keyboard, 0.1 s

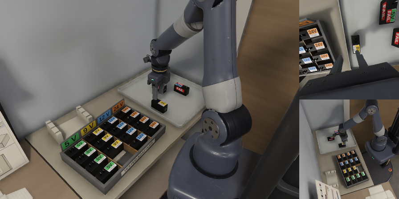R 56 589 794, 0 100 -1, 54 0 84, 42. Base. Camera 705, 2 62 79, 100 -3 0

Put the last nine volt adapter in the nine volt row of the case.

> d4 f10 w7 e2
